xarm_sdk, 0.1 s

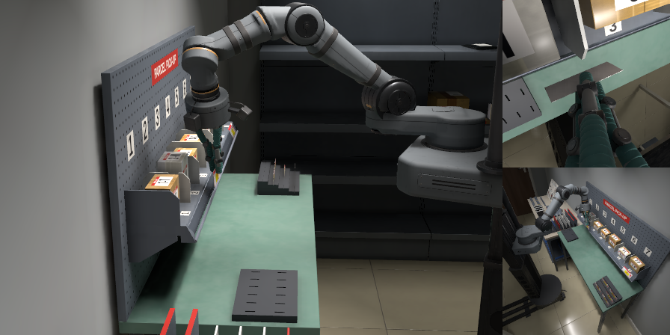R 577 235 244, 6 -33 -94, 77 -58 25, 4. Camera -175 1602 706, 42 -86 -29, -90 -43 -1
arm.set_servo_cartesian([576.9, 235.0, 243.6, 165.0, 12.5, 49.7])
arm.set_gripper_position(25)

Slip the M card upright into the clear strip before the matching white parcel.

arm.set_servo_cartesian([564.5, 285.6, 255.6, 163.4, 10.6, 50.3])
arm.set_gripper_position(3)
